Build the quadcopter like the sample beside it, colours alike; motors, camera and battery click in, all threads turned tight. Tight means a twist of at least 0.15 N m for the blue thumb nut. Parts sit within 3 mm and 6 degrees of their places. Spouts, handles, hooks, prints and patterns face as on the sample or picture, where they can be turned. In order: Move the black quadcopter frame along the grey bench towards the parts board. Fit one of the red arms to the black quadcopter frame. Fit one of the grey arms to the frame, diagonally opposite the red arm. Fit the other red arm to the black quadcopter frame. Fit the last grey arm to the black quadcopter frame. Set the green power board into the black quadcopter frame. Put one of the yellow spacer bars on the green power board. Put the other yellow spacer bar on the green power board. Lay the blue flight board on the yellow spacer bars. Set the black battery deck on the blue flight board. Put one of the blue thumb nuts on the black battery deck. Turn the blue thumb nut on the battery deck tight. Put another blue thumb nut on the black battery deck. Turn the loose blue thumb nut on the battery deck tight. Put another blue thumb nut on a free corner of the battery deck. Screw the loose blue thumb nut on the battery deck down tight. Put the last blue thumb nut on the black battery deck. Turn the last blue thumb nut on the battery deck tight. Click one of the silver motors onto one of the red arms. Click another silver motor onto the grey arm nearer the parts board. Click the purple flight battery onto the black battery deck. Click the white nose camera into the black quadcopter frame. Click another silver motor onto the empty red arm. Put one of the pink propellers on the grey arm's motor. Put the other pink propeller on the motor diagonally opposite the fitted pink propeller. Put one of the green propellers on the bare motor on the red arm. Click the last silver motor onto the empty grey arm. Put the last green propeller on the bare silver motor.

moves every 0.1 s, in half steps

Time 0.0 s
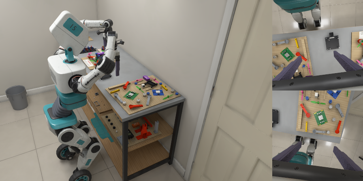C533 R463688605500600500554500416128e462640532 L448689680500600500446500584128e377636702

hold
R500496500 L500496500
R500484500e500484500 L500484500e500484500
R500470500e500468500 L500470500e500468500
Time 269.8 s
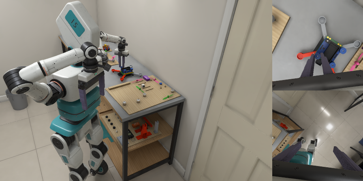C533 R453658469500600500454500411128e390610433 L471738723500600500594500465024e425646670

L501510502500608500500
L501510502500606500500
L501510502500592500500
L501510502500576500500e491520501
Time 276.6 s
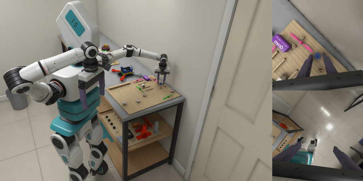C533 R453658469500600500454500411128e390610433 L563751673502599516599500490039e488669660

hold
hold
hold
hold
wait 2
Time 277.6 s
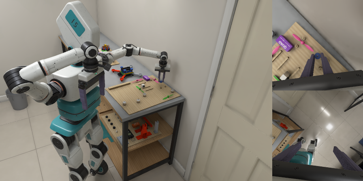C533 R453658469500600500454500411128e390610433 L563746673502599516599500490024e487668660

L464442529501488502500
L439458549501478502500
L423476561500474500500
L415488564500472500500
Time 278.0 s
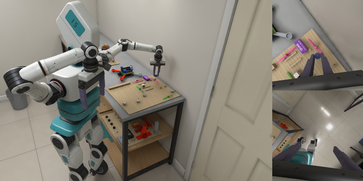C533 R453658469500600500454500411128e390610433 L549736685499598518600500506024e477660666

L413492565498472501500e435458523
L415492564498472501500e439466518
L416494565500472500500e441468514
L416494565500472500500e446470510
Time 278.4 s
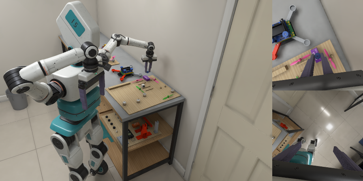C533 R453658469500600500454500411128e390610433 L530734699496599517596499527024e463651670

L416492565498470501500e450472505
L416492565500470500500e456482506
L416492565501472502500
L415492564501472502500
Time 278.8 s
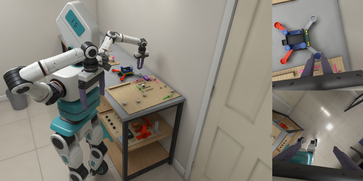C533 R453658469500600500454500411128e390610433 L512733713492599515588500548024e453646672

L417492562500472500500
L421492562500474500500
L430494553500478500500
L442496543501482502500e483506504
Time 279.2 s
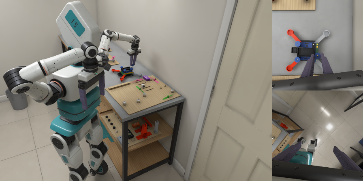C533 R453658469500600500454500411128e390610433 L495731725490599513578499563024e446644672

L458496531501486502500
L472498522501490502500
L483498514500494500500
L491498508500496500500
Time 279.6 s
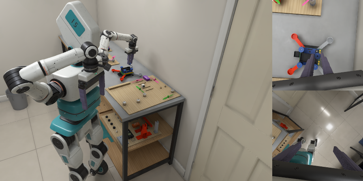C533 R453658469500600500454500411128e390610433 L490731729489599512573500568024e444645672

hold
hold
hold
L493502505
L488504511
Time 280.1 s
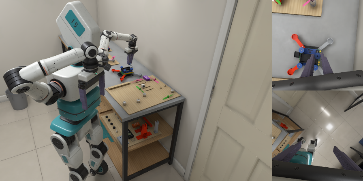C533 R453658469500600500454500411128e390610433 L490731730489599513573500569024e444645672

L488508511
L493512507
L498514504
L498512501
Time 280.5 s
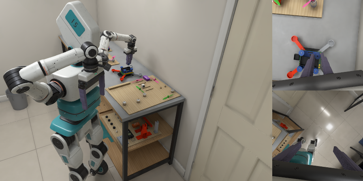C533 R453658469500600500454500411128e390610433 L487733732489599512573500569024e444647672

L500512500
L500514500
L502516499
L500514500
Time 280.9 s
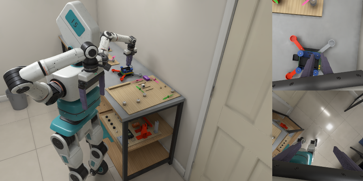C533 R453658469500600500454500411128e390610433 L487736732489599512573500569024e444648672

L500512500
L500508500
L500508500
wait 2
L500504500
L500502500
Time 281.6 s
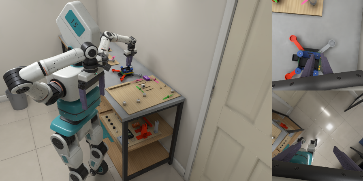C533 R453658469500600500454500411128e390610433 L487737732489599512573500569024e445648673

L502500499
hold
hold
L500500500
L500500500500500500510
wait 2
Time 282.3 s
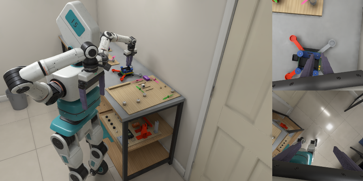C533 R453658469500600500454500411128e390610433 L488737732489599512573500569034e445648673

hold
hold
hold
L498502501492500491500
L498502501484500484500
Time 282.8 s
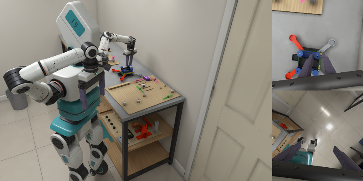C533 R453658469500600500454500411128e390610433 L487737732493599508573500569034e444649673

L498502501481500484500
L500502500486502487500
L502502499493502493500
hold
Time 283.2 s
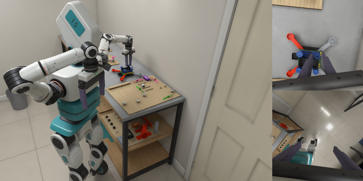C533 R453658469500600500454500411128e390610433 L487737732501600500573500568034e443653673

hold
hold
L500500500500500500466
hold
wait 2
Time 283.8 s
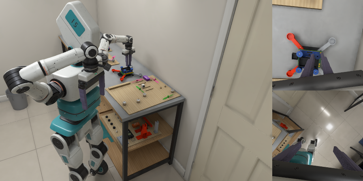C533 R453658469500600500454500411128e390610433 L487737732501600500573500568024e443653673

hold
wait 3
L498504501501516502500
L498506501501536502500
L498508501500568500500
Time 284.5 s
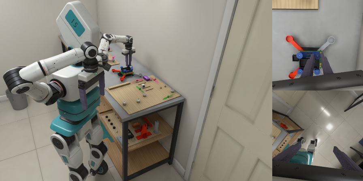C533 R453658469500600500454500411128e390610433 L487737732500600500581500558024e443653673

L498508501500596500500e494514502
L499508503501608502500e494518502
L499508503501610502500
L499508503500610500500
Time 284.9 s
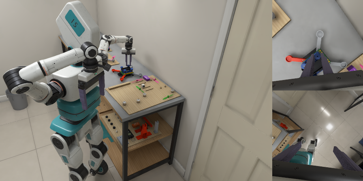C533 R453658469500600500454500411128e390609433 L487738732500600500600500497024e442656674

L499508503500610500500
L499508503500610500500
L499508503500610500500e494512499
L499508503502610499500e491514501
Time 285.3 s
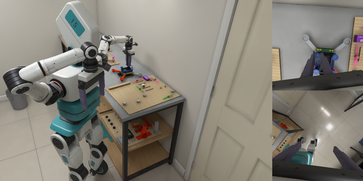C533 R453658469500600500454500411128e390609433 L487738732500600500558500418024e442658674

L501508502500610500500e494514499
L501508502500610500500
L501508502500610500500
L501508502500612500500
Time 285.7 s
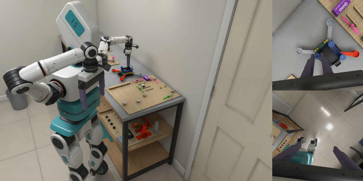C533 R453658469500600500454500411128e390610433 L487738732500600500480500402024e441659674

L501508502500612500500
L500508500500610500500
L500508500502610499500e491510501
L500508500500610500500e494510499
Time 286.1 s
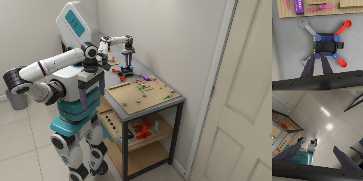C533 R453658469500600500454500411128e390610433 L487738732500600500415500448024e441660674

L500508500500610500500e497508499
L500508500500610500500e497508499
L500506500500606500500e498510501
L500504500500582500500
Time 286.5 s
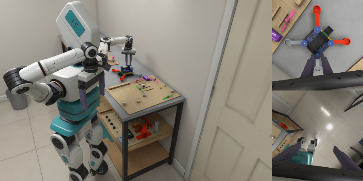C533 R453658469500600500454500411128e390610433 L487738732500600500403500525024e440662674

L500500500500554500500
L500500500500528500500
hold
hold
